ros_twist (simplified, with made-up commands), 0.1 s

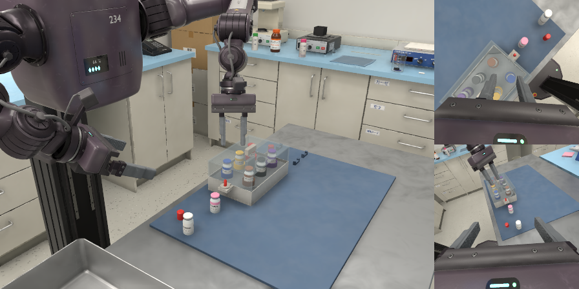R 351 -142 1073, 19 84 -51, 95 -28 -11, 110. L 381 172 1000, 18 -25 -95, -81 -58 0, 39. Base. Camera 868 -600 1420, -52 74 -43, 82 57 0

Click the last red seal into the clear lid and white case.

right_twist: {linear: {x: 0.002, y: -0.004, z: -0.001}, angular: {x: 0.00, y: 0.00, z: 0.00}}
right_gripper: {position: 0.110}
left_twist: {linear: {x: -0.029, y: -0.208, z: -0.008}, angular: {x: 0.00, y: 0.03, z: 0.71}}
left_gripper: {position: 0.039}
cmd_vel: {linear: {x: 0.000, y: 0.000}, angular: {z: 0.00}}
